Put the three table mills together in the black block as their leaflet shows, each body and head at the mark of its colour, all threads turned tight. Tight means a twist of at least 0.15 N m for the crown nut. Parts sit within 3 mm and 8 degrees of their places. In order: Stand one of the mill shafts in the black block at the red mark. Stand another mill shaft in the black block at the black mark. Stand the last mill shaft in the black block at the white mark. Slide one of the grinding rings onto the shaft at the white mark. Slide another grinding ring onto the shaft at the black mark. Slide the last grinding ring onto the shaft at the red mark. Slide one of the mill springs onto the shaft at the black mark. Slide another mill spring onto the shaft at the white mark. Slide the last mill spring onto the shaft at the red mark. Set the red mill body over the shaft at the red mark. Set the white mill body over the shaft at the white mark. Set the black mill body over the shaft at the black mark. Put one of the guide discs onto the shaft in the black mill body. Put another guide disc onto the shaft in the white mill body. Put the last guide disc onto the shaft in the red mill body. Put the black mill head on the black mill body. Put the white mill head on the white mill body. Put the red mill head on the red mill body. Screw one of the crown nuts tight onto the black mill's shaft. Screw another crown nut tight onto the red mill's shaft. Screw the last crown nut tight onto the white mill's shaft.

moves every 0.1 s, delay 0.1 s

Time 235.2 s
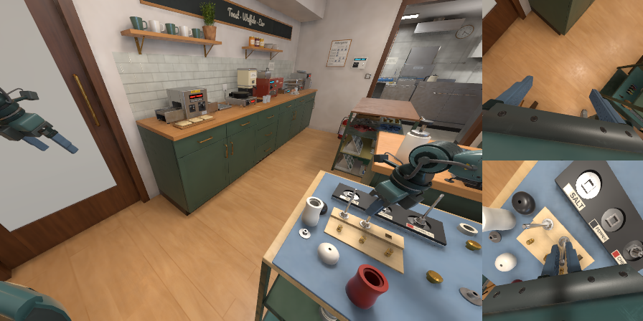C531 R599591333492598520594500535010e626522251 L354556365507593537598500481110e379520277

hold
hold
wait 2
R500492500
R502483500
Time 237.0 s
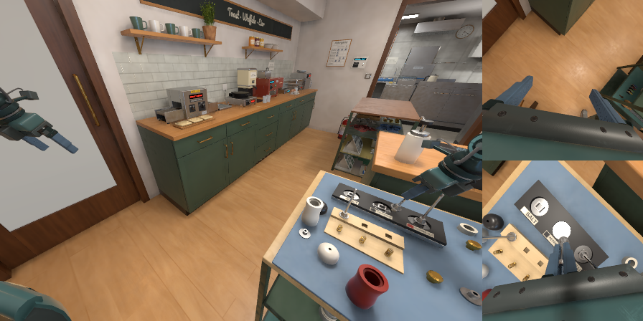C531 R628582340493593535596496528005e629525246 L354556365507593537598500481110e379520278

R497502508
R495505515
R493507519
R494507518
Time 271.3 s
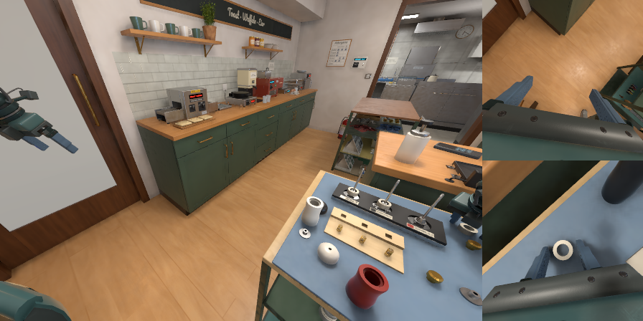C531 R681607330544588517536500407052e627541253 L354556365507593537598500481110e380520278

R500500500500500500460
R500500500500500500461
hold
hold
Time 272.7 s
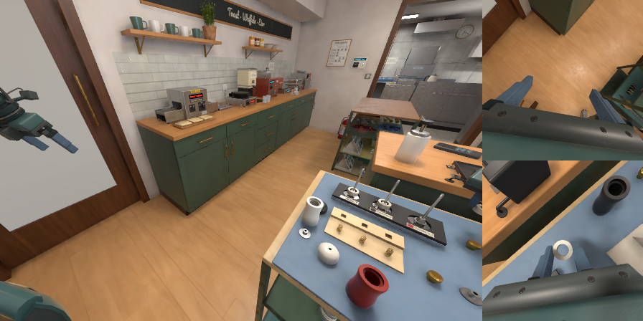C531 R677584329544588518538500407035e629531248 L354556365507593537598500481110e379520278

R466464499499496500500
R458473499499496500500
R452484500500495501500
R449493500500494501500
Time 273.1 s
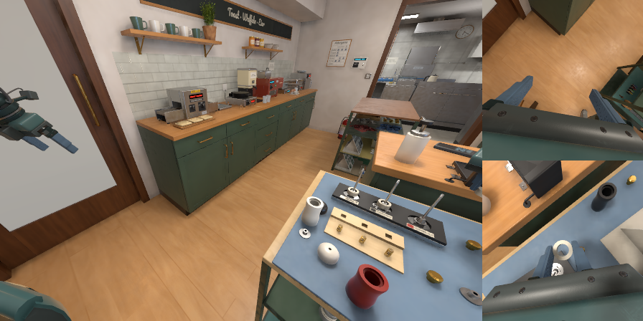C531 R663568329543588520543500410035e630525244 L354556365507593537598500481110e380520278

R449499499499494501500
R452503499499495500500e499495500
R464508499500496500500
R477511500500497501500
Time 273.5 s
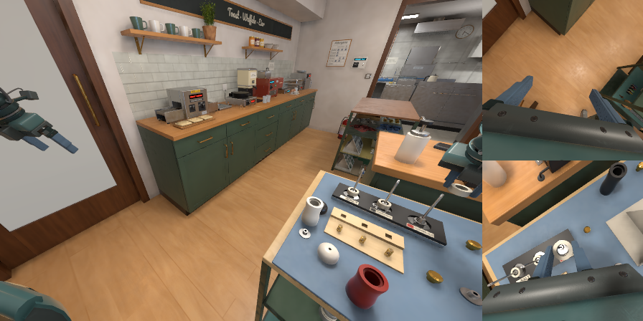C531 R642566329541588523550500413035e630523242 L354556365507593537598500481110e379520278

R490509500
hold
hold
hold
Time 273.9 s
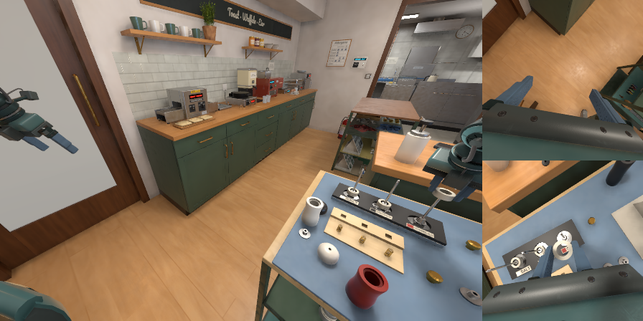C531 R636569329540588524552500415035e630524242 L354556365507593537598500481110e379520277

R508501505
R515502509501500499500
R517502511
R516503511
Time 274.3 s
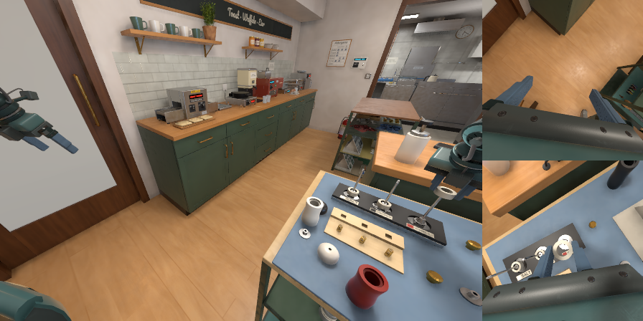C531 R640569331540588525552500415035e630524243 L354556365507593537598500481110e379520277

R510509507501500500500
R504519503
R501532500
R500541499
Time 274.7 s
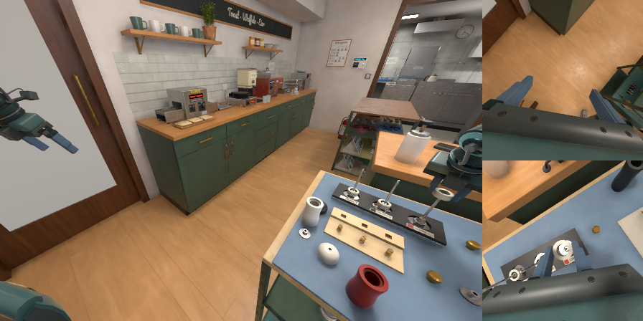C531 R644575334540588526552501415035e629526245 L354556365507593537598500481110e379520278

R499543499
R499540500e500510503
R500533500e499506505
R500525500e500507502
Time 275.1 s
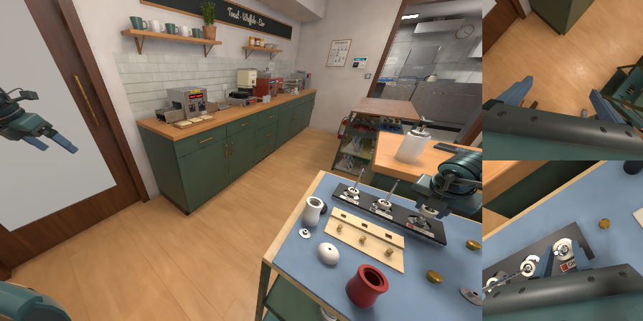C531 R644593334541588526552501415035e630531246 L354556365507593537598500481110e379520278

R500517500e500506501
R500511499
R500505500
hold
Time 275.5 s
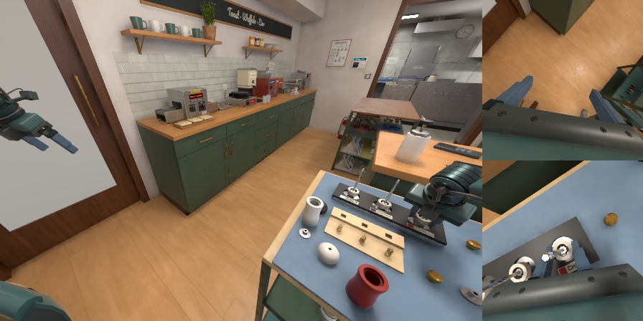C531 R644599334541588526552501415035e630533247 L354556365507593537598500481110e379520277

hold
hold
R499500500500500500514
hold
R500500500
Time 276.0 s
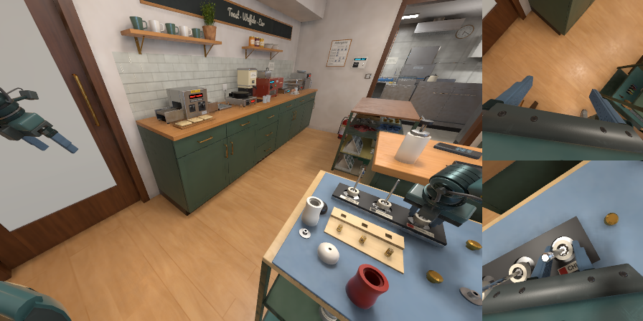C531 R644599334540588526552501415043e630533247 L354556365507593537598500481110e380520278

hold
R497496498
R491488496
R479482494500498500497
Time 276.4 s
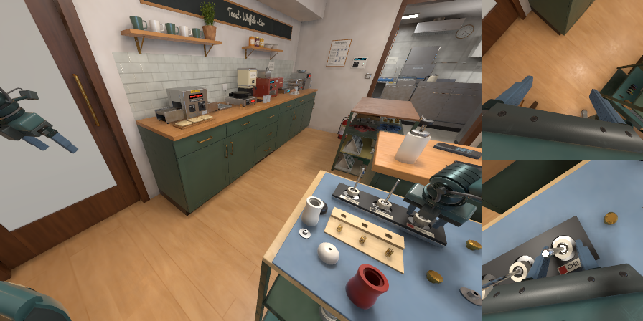C531 R643598333541588526552501415049e630533246 L354556365507593537598500481110e379520277

R462482493500495500500
R450487493499493500494
R445492494499492500500e497491505
R443497495499492500497
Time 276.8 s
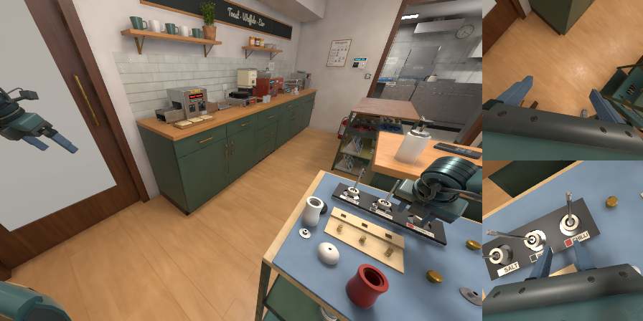C531 R626592330539588528559501419042e630531245 L354556365507593537598500481110e380520278

R443501496499491501500
R443504496499491501496
R443505497500491500500
R443505497500491500496e486495525
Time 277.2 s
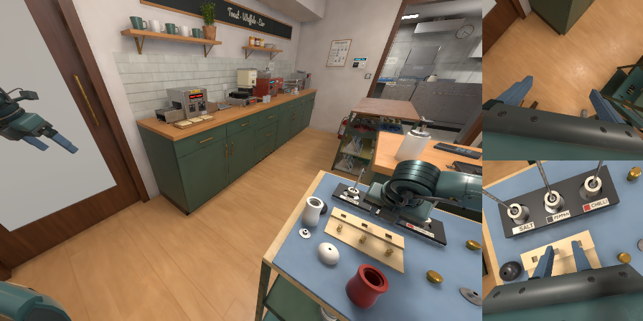C531 R602592329534588533569500427035e628529250 L354556365507593537598500481110e379520278

R444506497499491500500e483495528
R451505498499492500500e483497526
R463504499500494501500e487499519
R477503499500497501500
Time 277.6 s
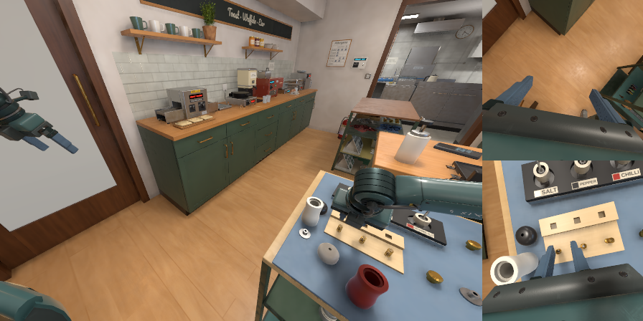C531 R580594328531588536577500436031e621527262 L354556365507593537598500481110e380520277

hold
R498500500500499500497
hold
hold
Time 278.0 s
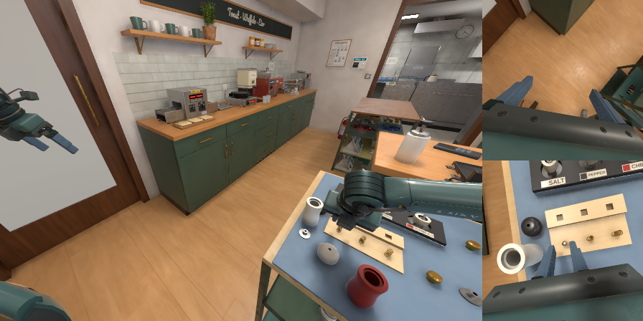C531 R576595327529588537578500438028e619527265 L354556365507593537598500481110e379520277

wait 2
R503506502
R506512505
R506518505
R504520504
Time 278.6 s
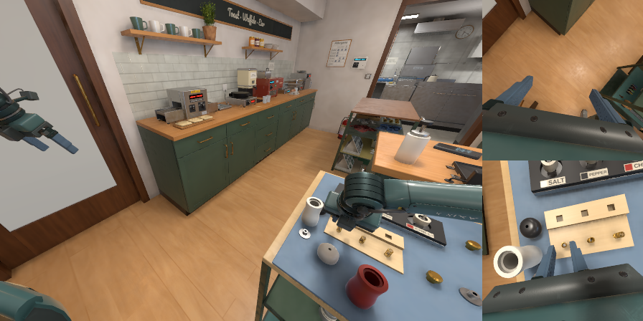C531 R577597329529588537578500438028e619529265 L354556365507593537598500481110e379520277

R502516502
R501511500
hold
R500502500
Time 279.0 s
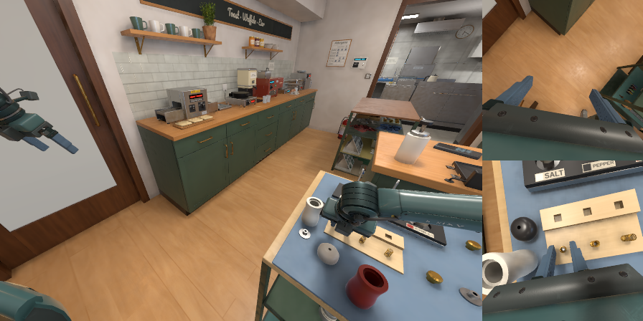C531 R578604330529588537578500438028e619532266 L354556365507593537598500481110e379520277

hold
R500500500500500500472
hold
hold
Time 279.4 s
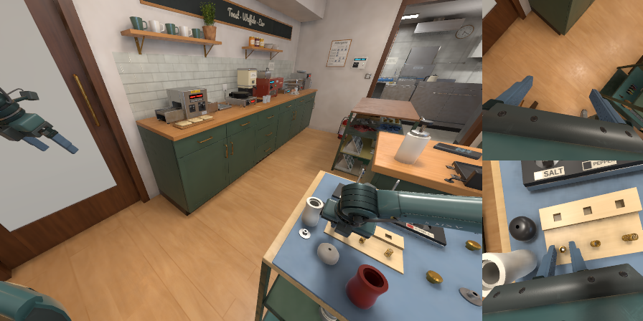C531 R578605330529588537578500438021e619532266 L354556365507593537598500481110e379520277

hold
hold
hold
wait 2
R500491500
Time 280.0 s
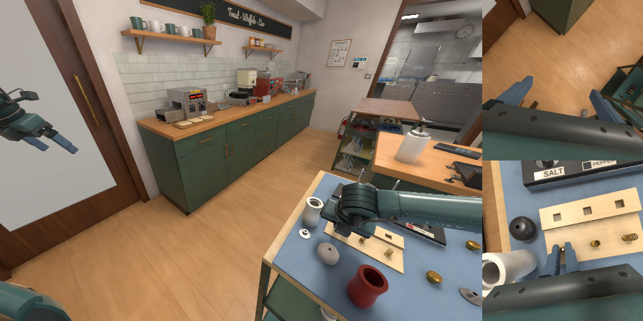C531 R578605329529588537578500438011e619532266 L354556365507593537598500481110e379520277

R502481501
R509470504
R519464507e507483486
R529463510
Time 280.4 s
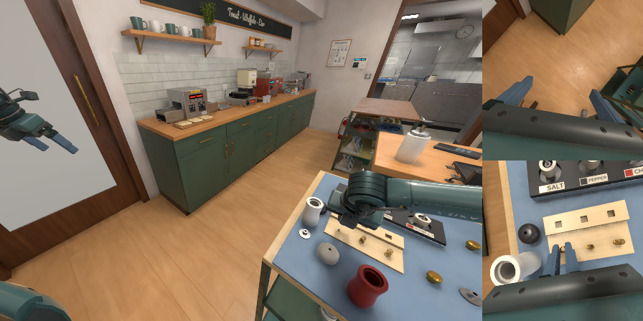C531 R581595331529588537578500438011e620530264 L354556365507593537598500481110e379520277

R536466513
R540471514
R541474514
R542475515
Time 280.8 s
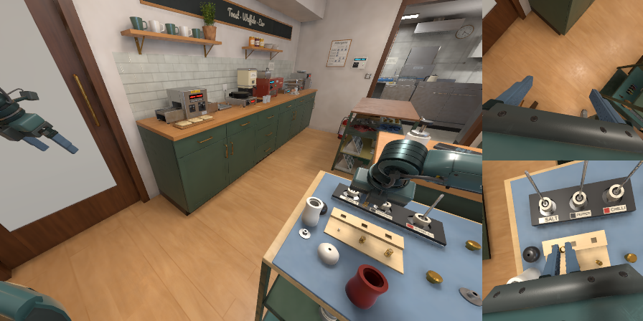C531 R596581336529588537578500438011e624525256 L354556365507593537598500481110e379520277

R543476516
R543478516
R541479514e500494497
R532484511
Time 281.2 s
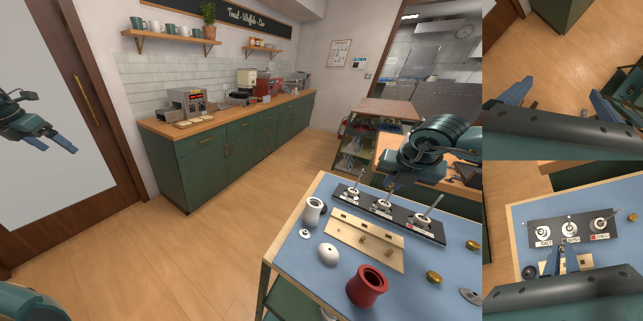C531 R614572342529588537578500438011e626524252 L354556365507593537598500481110e379520277

R522489508
R511495504
hold
hold
